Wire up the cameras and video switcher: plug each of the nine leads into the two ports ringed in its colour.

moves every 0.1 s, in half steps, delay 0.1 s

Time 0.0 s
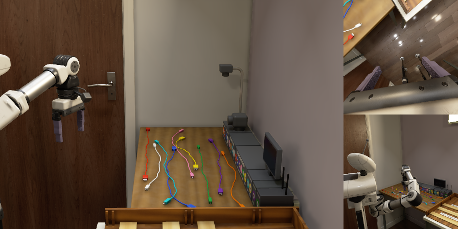C516 R416615589500600500461500408110e370590520

hold
R500496500
R500488500e500488500
R500474500e500474500
R500462500e500462500
R500452500e501456502
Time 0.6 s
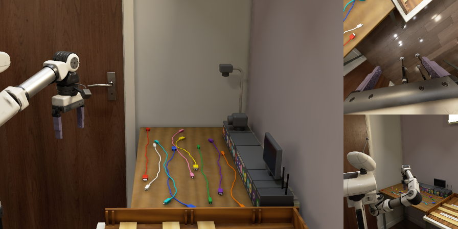C516 R416611589500600500461500408110e370587520

R500448500e501454502
R500452500e501454502
R500456500e500456500
R500458500e500456500
R500458500e500456500
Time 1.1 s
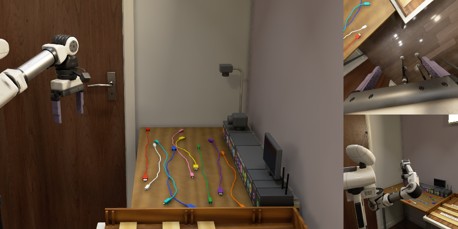C516 R416598589500600500461500408110e370575520

R500456500e500456500
R500456500e500456500
R500458500e500456500
R500458500e500456500
R500458500e500458500
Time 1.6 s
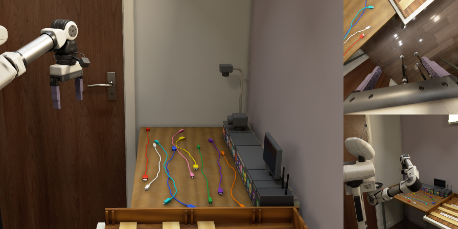C516 R416587589500600500461500408110e370563520

R500458500e500458500
R500458500e500458500
R500462500e499460498
R500472500e498464497
R500486500
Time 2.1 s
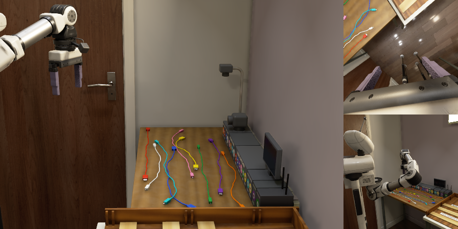C516 R416576589500600500461500408110e370552520

hold
hold
hold
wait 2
B503504503
B508509509
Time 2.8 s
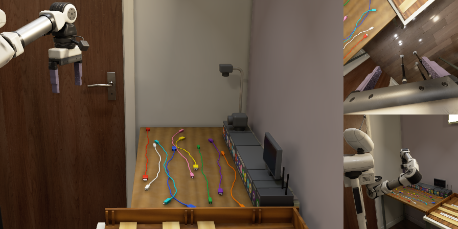C516 R416575589500600500461500408110e370550520

B513516516
B518522521
B523528526
B527532531
B530536535
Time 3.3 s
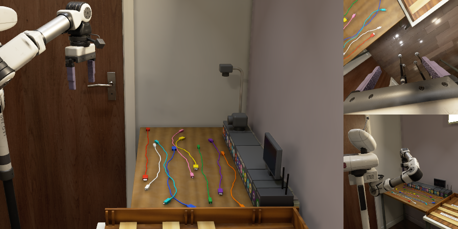C516 R428575603500600500467500406110e386550531

B532540538
B533542540
B534543541
B535544542
B535544541
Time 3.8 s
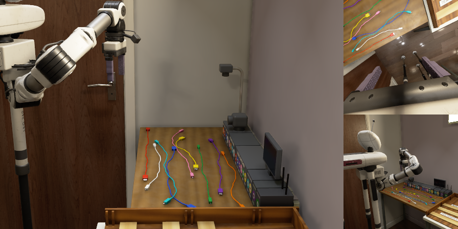C516 R452575638500600500481500402110e421550561

B534542540
B531539537
B529535534
B525531530
R499498498 B522526526
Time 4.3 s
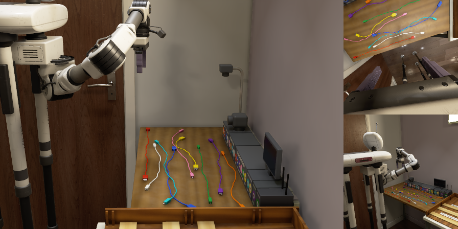C516 R471575676500600500495500400110e451550595

B517521520
B512515514
B507508508
hold
hold
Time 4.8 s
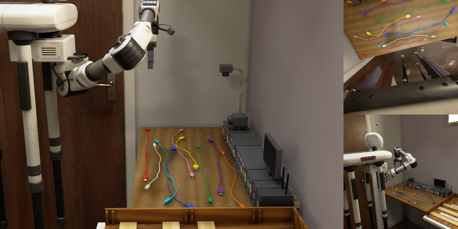C516 R479575696500600500502500400110e464550613

hold
hold
hold
hold
hold
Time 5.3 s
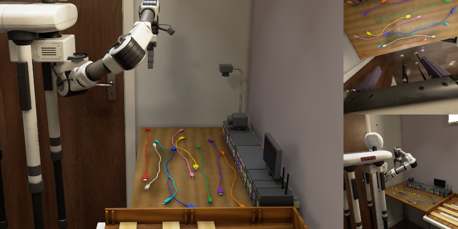C516 R478575695500600500502500400110e464550613

hold
R501498502
R500496504503500501500
R500492507507500500500
R499488510509500499500e509514499
R501484513512500500500e514520503
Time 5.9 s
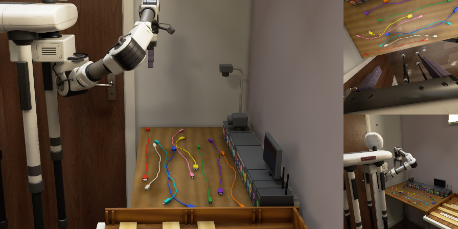C516 R478574696500600503502503400110e464550613

R502482518514500500500e514522503
R500476519518500498500e514524503
R500472519521500499500e517528504
R501466521524500501500e519532504
R501462521527500502500e521536508
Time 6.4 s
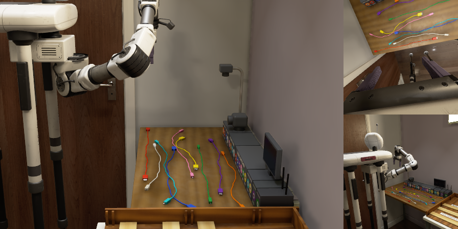C516 R479568700501599517502517401110e468556614

R501460521528502504500e522540510
R502456518532502506500e524546511
R502450515535502507500e526550515
R503446512536502508500e526554515
R503444508538500512500e526558519
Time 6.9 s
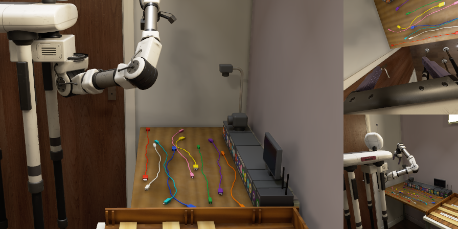C516 R479555706498589546499546411110e474567617

R502442503542498514500e527564523
R502438499544496517500e528564534
R498438497546492521500e529566543
R491438496548484524500
R480438498549476526500e531572565
